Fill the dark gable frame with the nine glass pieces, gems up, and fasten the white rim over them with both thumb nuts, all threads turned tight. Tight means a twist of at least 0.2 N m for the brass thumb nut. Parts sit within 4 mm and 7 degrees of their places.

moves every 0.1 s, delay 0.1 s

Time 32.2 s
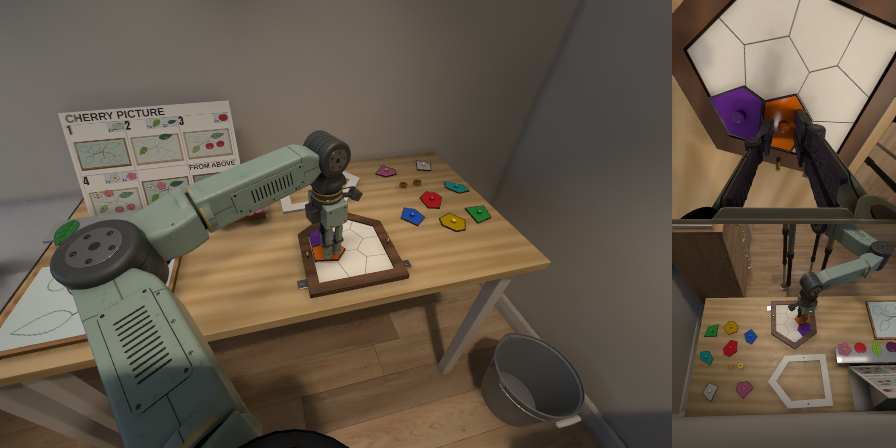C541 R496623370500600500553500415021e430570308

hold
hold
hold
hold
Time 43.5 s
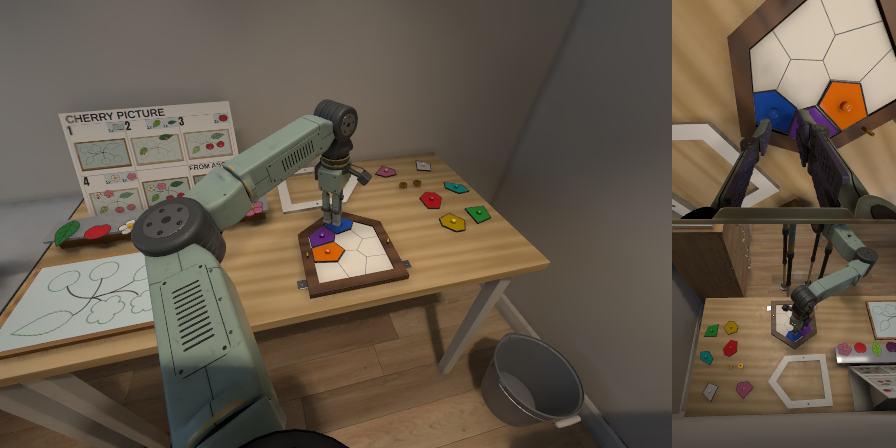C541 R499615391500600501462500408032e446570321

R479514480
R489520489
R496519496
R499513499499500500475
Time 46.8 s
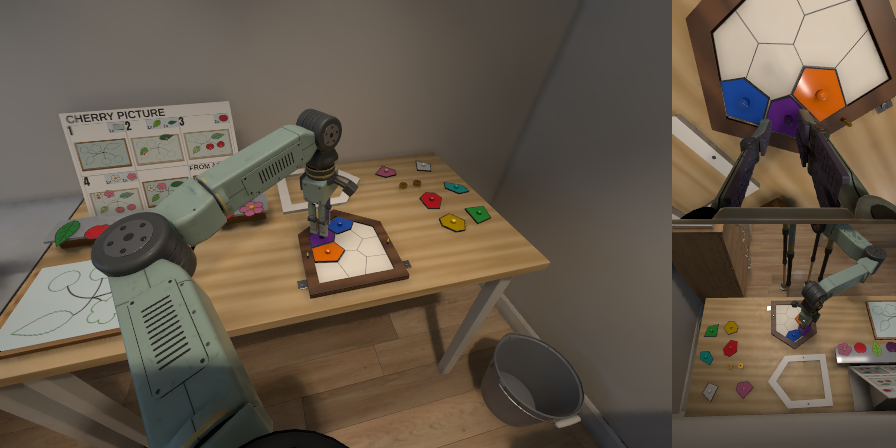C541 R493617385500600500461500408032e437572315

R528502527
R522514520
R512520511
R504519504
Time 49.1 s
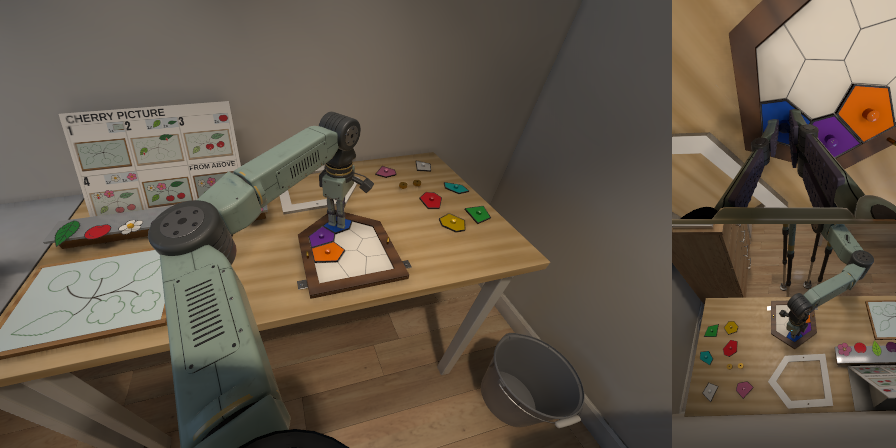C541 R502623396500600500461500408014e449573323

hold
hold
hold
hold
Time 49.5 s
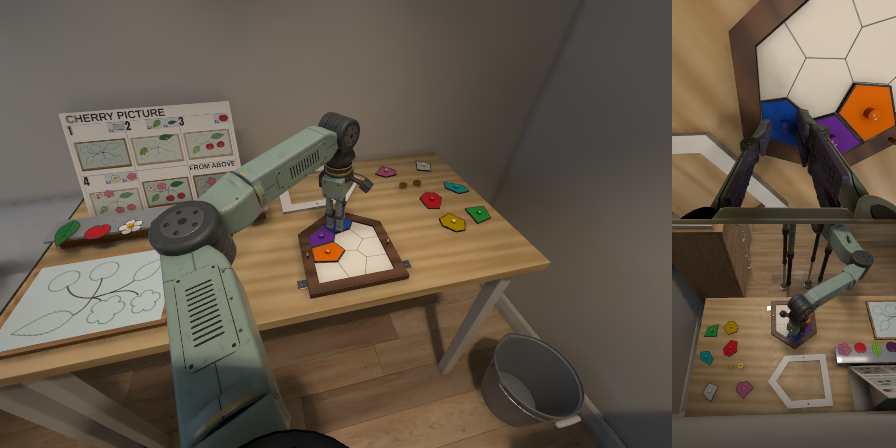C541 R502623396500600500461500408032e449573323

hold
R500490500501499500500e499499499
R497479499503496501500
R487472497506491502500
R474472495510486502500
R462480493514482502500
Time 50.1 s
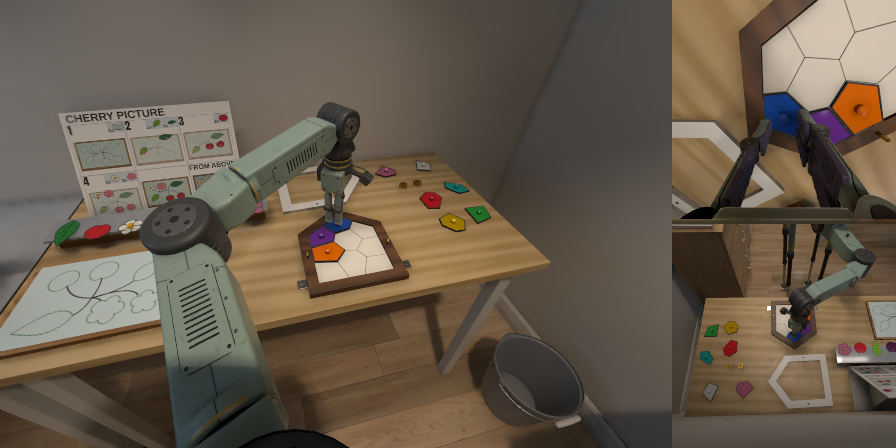C541 R500616395498600505467504406032e447570322

R454489491517479502500
R453497491517478500500
R453499491518478499500
R455500491518479498500e465512461
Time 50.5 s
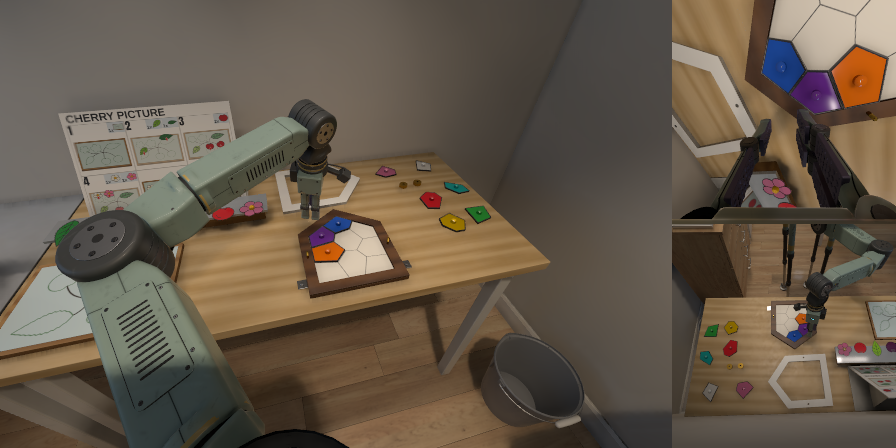C541 R483611392492596526494525403032e430567308

R456499491518479497500e468513459
R455500492519480495500e470515456
R452500491520480495500e473519455
R454501491518483494500
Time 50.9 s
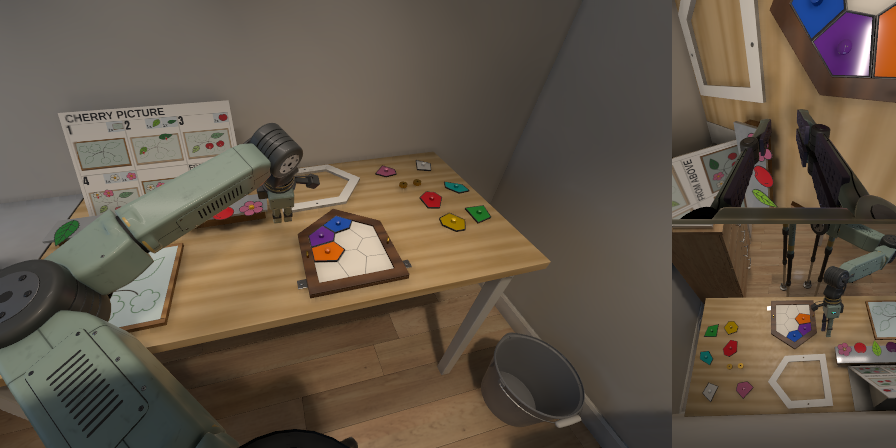C541 R464610388485587547524550416032e416572290

R459505491516486494500
R469510493512489496500
R483512497507494497500
R493511499504497499500
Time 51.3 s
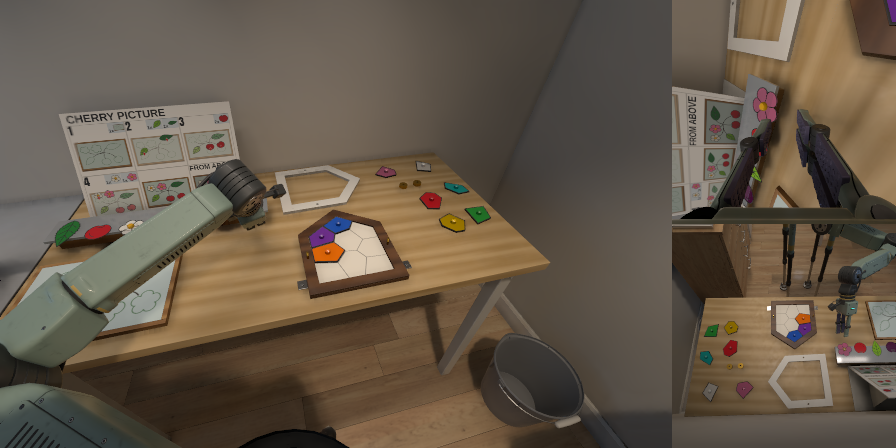C541 R447613385479575562544564437032e409582274

R497508500502498499500
hold
hold
hold
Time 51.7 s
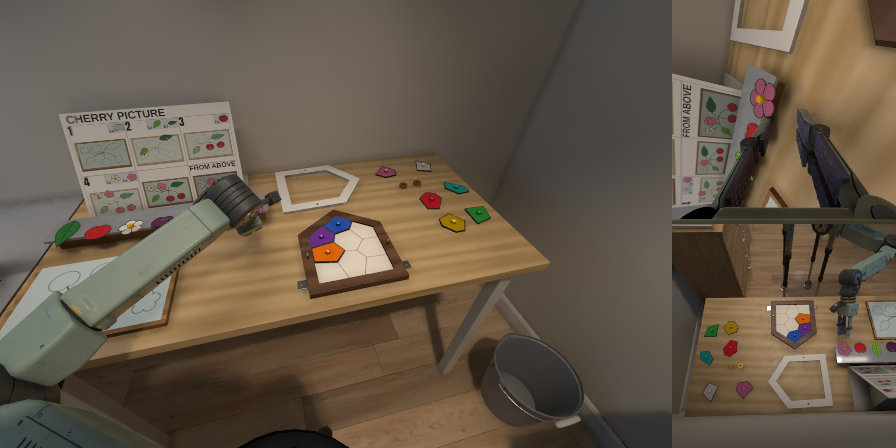C541 R445616385479573565547566441032e408586271

B501498498
B506494491
B512487482
B519479472
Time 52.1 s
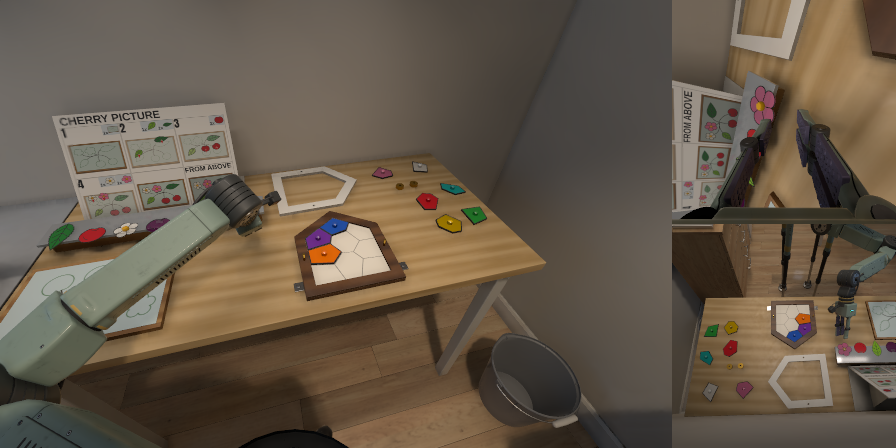C541 R445616385479573565547566441032e407586270

B525471463
B529466456
R500501500 B532462451
B535458445
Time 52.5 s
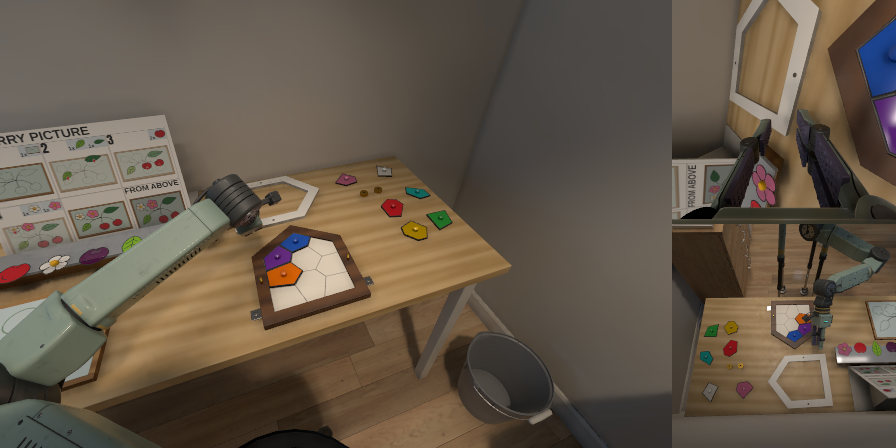C541 R445616385479574564547565441032e406586267

B537456443
B537456443
B535458445
B533460448
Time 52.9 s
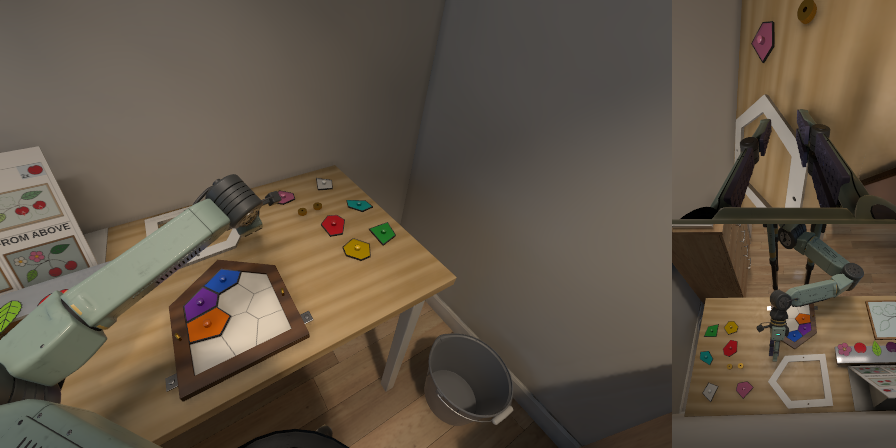C541 R445616384479574564547565441032e405586266

B531464452
B527469459
B521476467
B514483478
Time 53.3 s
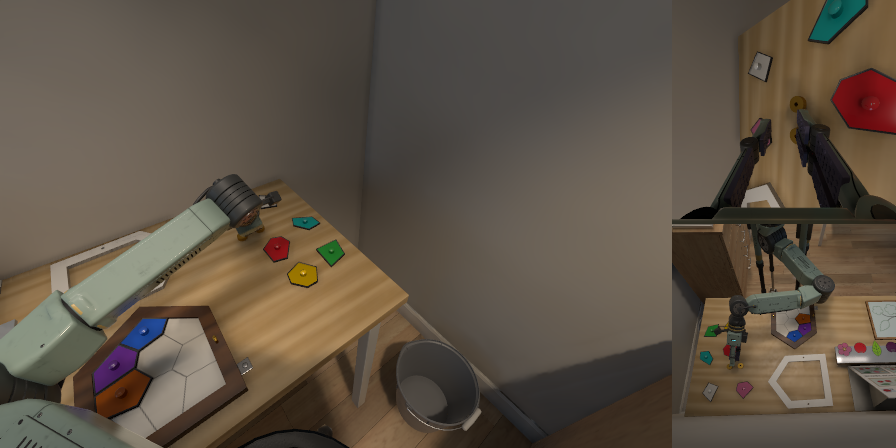C541 R445616384479574564547565441032e406586268

B508491488
hold
hold
hold
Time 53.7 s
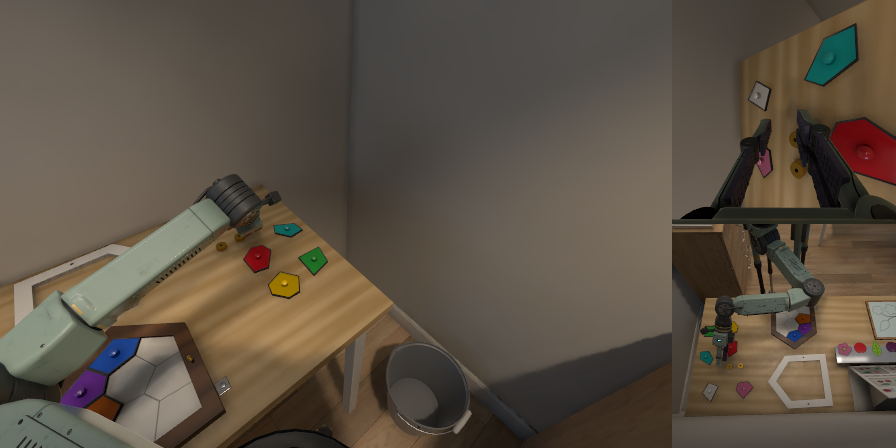C541 R445616384478574564547565441032e408586271

hold
hold
hold
hold
R498492503
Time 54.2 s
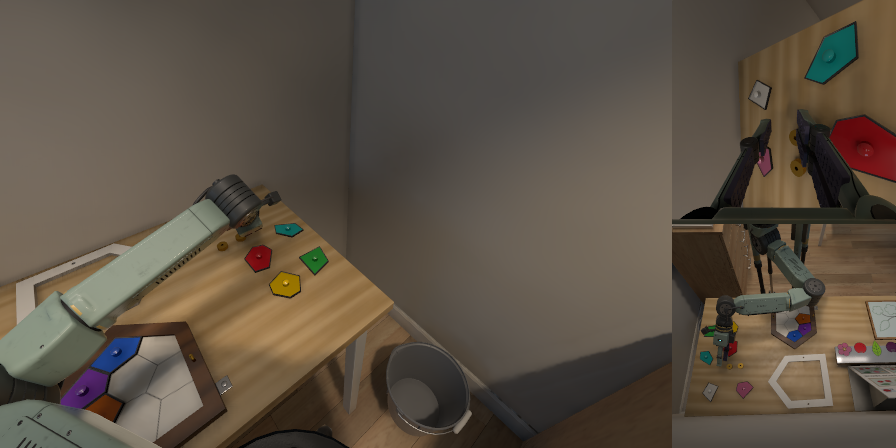C541 R445616384479574564547565441032e408586271

R496485508
R490485520
R485491530
R483499534500499500500
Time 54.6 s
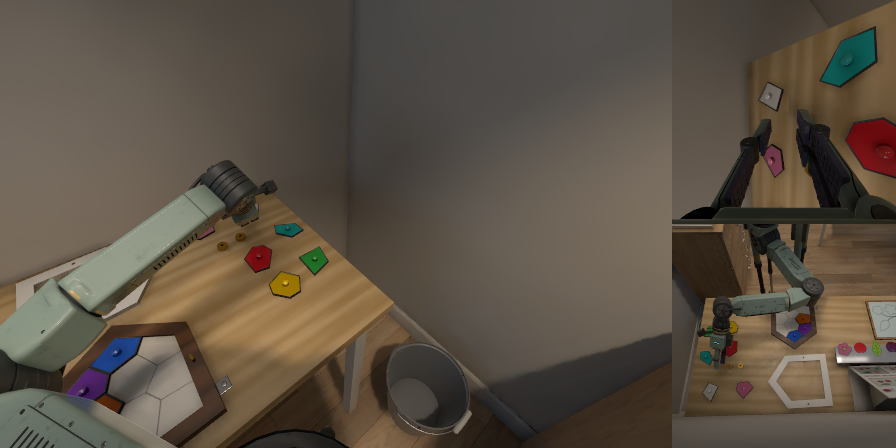C541 R442611390479574564547565441032e409583274

R485505530
R489510521
R493512512
R497510505
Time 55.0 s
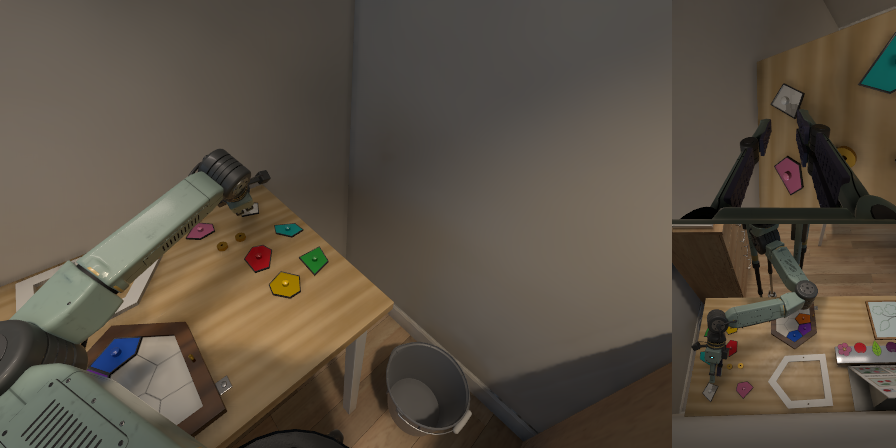C541 R437614401478574564548565441032e411583281

R499507502
hold
hold
hold
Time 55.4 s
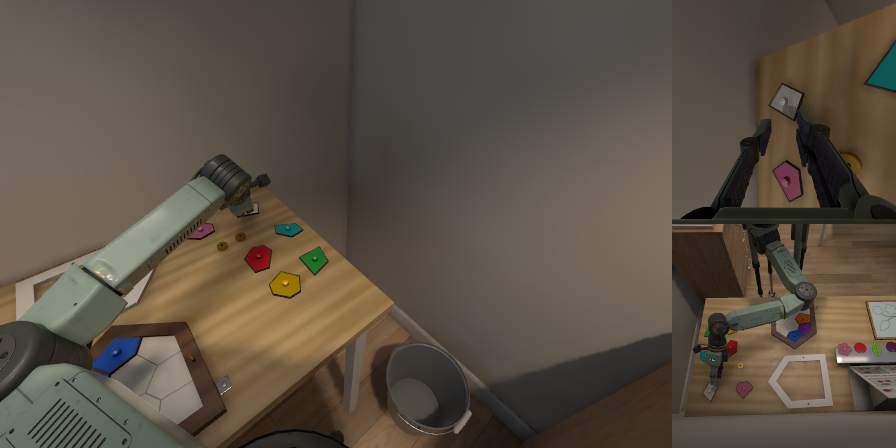C541 R436616402478574564548565441032e412585282

R500500505497497497500
R499501511493494493500
R499501517488491489500
R498501518484488486500
R499501518482485485500
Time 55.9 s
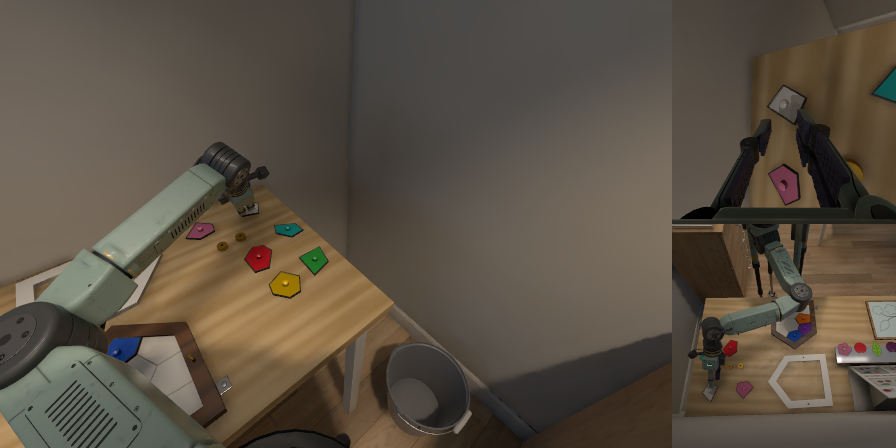C541 R436616406481581555558555439032e415582289

R499502518481484485500
R500505516482484488500
R499507515482484489500
R499511512484486491500
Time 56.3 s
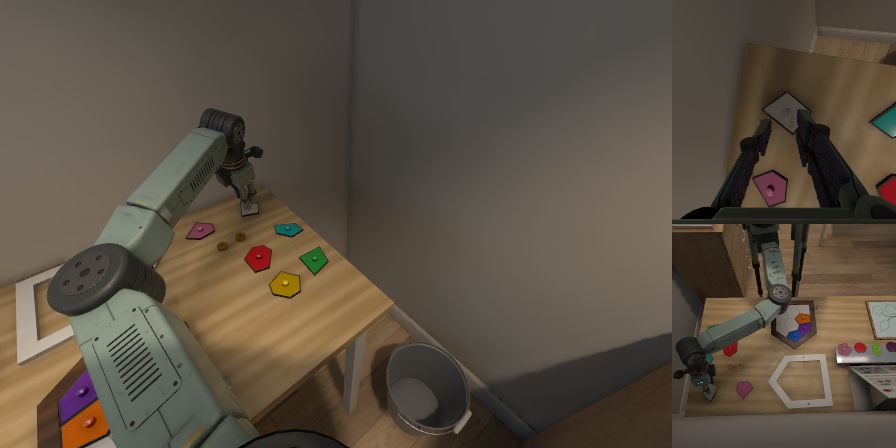C541 R435617413490595528579525444032e429577308

R499515509486488493500
R499517504490491497500
R499516501495495499500
R498511500499498501475
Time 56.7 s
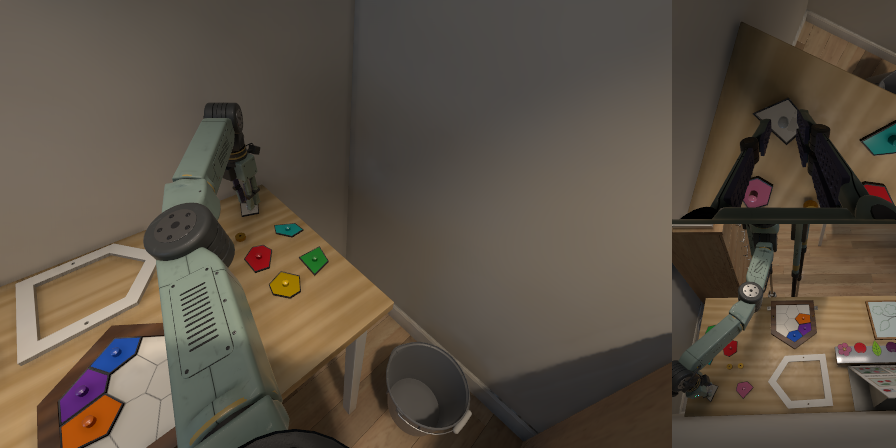C541 R436623417499600507589504455032e450574324

R498505500
hold
hold
hold
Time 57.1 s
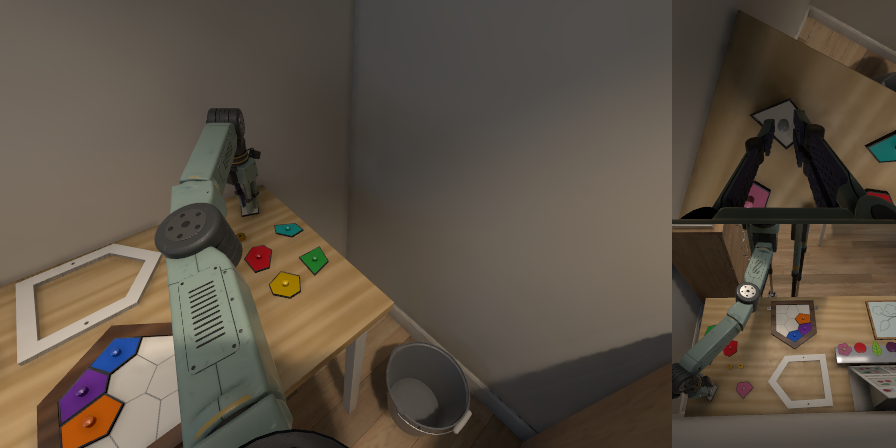C541 R435626417498600506590505456019e451575324

R500501500
hold
hold
hold
hold
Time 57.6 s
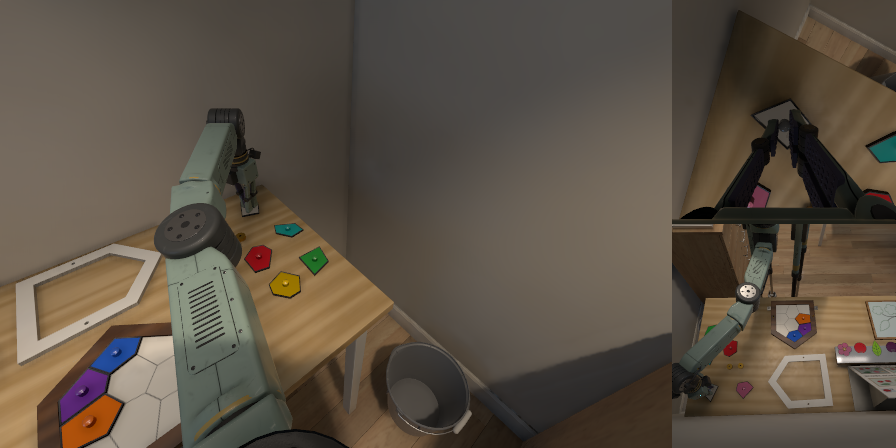C541 R435626417498600506590505456013e450575324

R500490500500499500500
R500479497500497500500
R500470486500493499500
R500470471499488499500
R500479456499484499500
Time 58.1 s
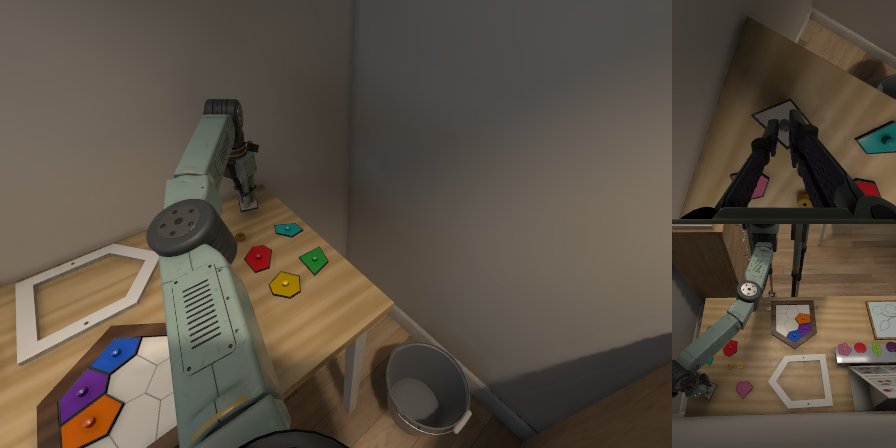C541 R435619415497600506592505461013e447572322

R501490447499481499500
R501497443499479498500e453506454
R501499442498477498500e460496451
R501500443498476498500e467488453
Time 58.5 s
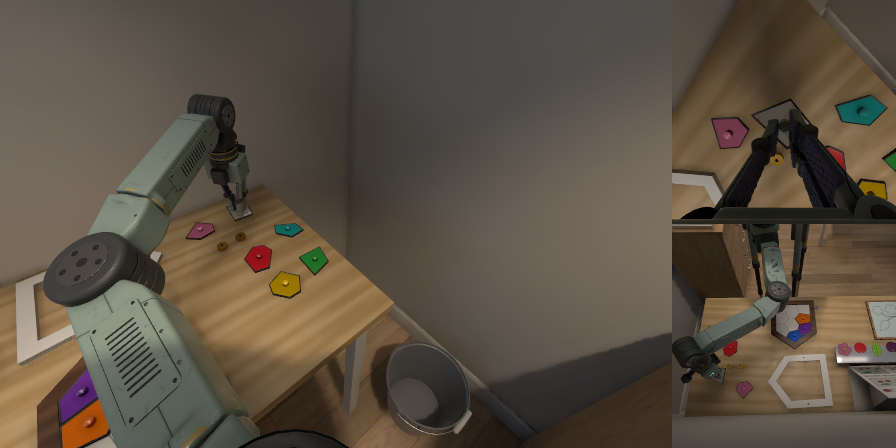C541 R436613394496600506599505486013e426573304

R501500442498475498500e471483450
R501501441498474498500e476482451
R501500442498473499500
R501500442498472499500
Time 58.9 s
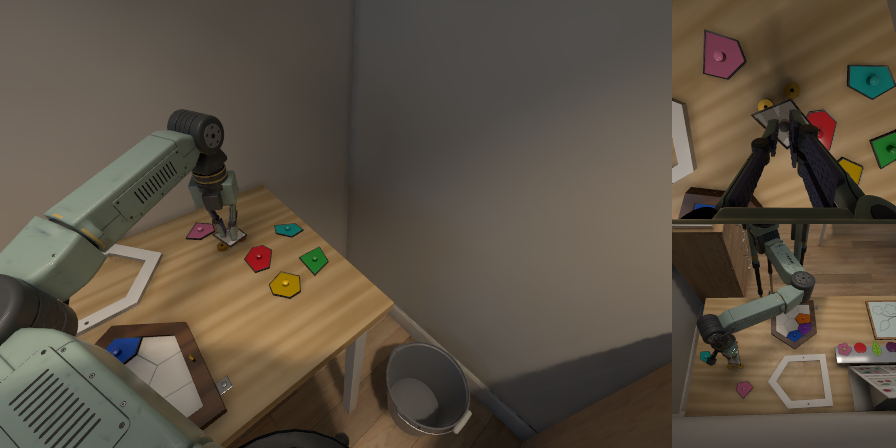C541 R436613371496600504598503521013e413567283

R501500443498472499500
R501500442498472499500
R501500442499472499500
R501499442499473500500
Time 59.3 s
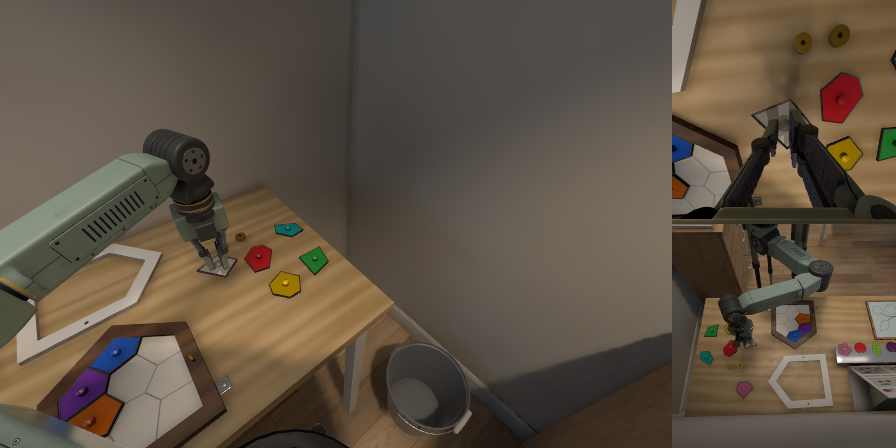C541 R437613347496600501582503557013e407565263

R501499442499473500500e497498449
R502500444498474500500
R502501443498475500500
R501500441499475500500
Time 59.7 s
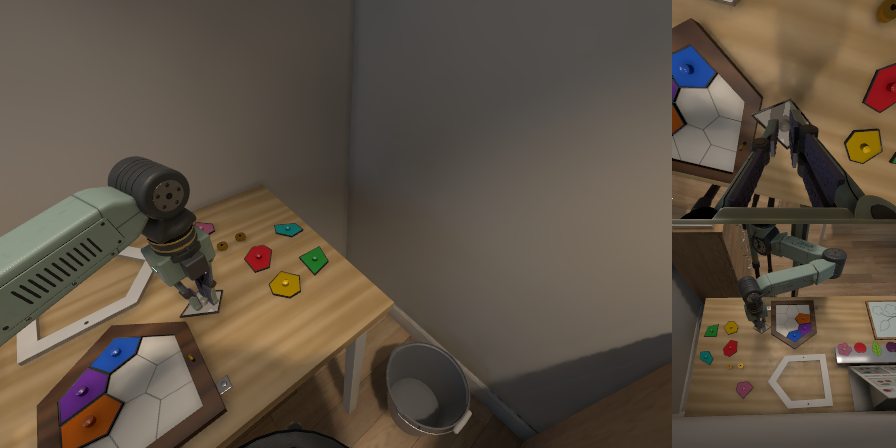C541 R437613323495600499555503583013e405564242

R501499442499477500500e514487438
R501500442499479500500e522480437
R501503444499481501500e525487439
R501511457499485500500
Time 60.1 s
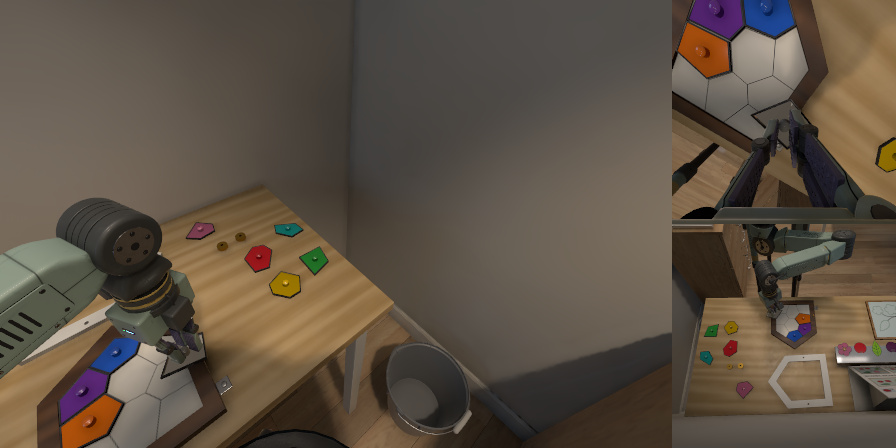C541 R438613299495600497525504597013e411559216

R501518469499488500500
R500519485499493500500
R500514495
R500508499
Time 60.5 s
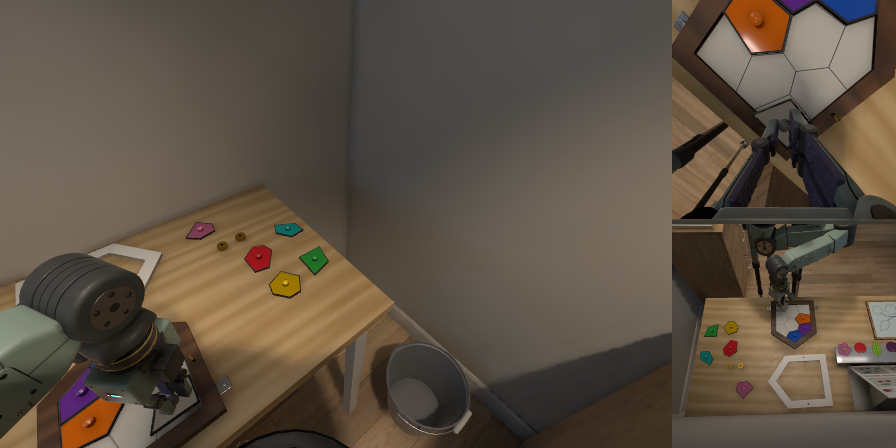C541 R438619286495600495508505600013e417561202

hold
hold
hold
R498501501
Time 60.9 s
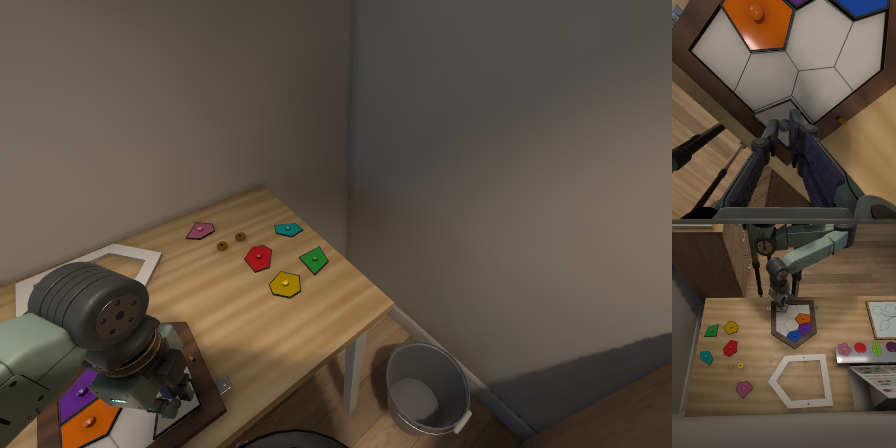C541 R438621286495600495508505600013e417561202

R497501501499500499500
R498502501
R499502501
R500503500
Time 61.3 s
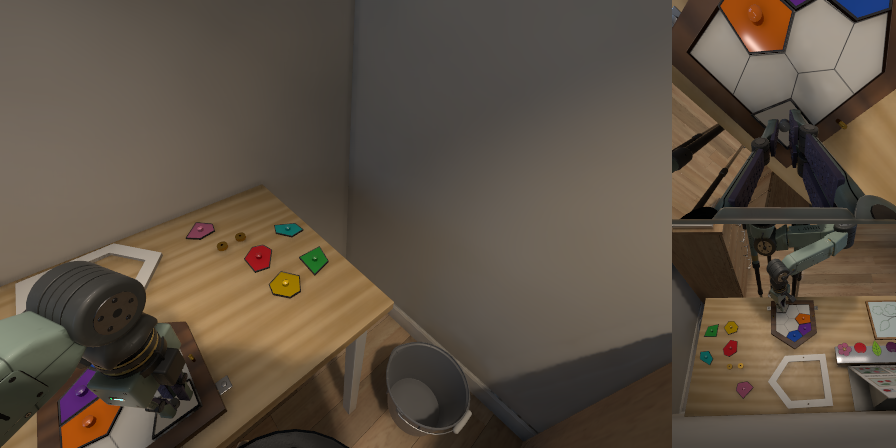C541 R437622286496600494508506599013e417562202

R500503500
R501503500
R502502500
R502502500
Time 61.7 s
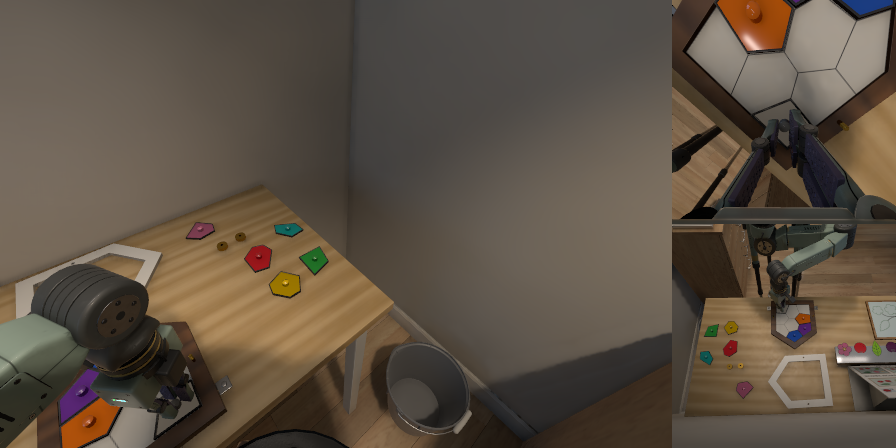C541 R438623286496600494508506599013e417562202

hold
hold
hold
R500500500500500500519
hold
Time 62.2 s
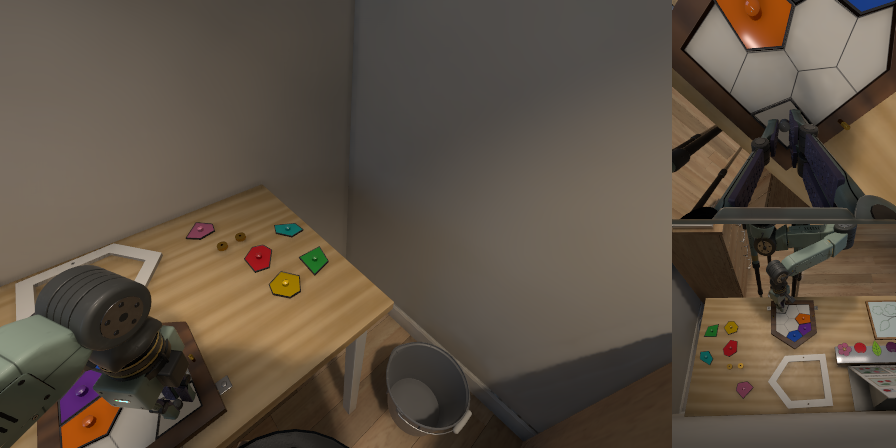C541 R438623286496600494508506599013e417562202

hold
hold
hold
hold
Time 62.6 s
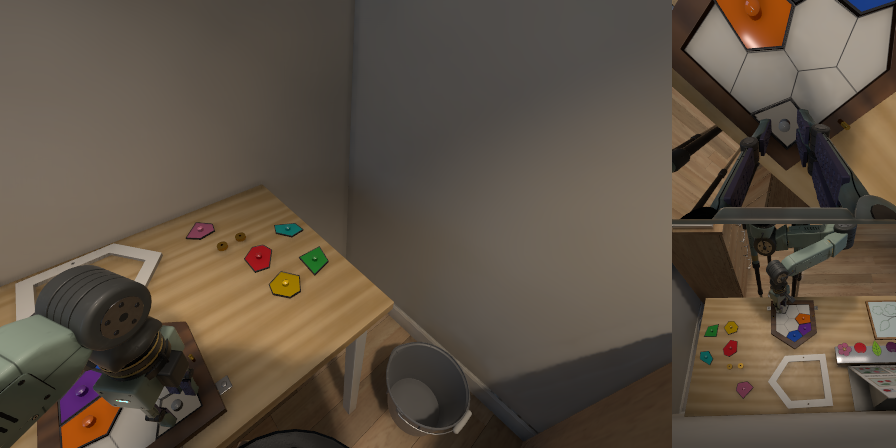C541 R438623286496600494508506599032e417562202

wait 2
R501488501501501500500
R502477504502502500500
R506472517504504501500
R511474532506507501500
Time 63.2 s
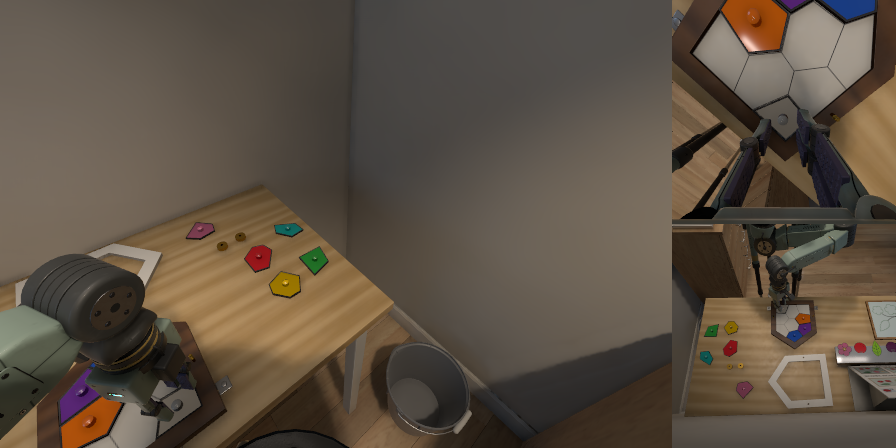C541 R439617287495600497510504599032e417560202

R516483546509510501500
R520493553511512501500
R521499556512514502500e484503548
R521500556513514503500e487505548
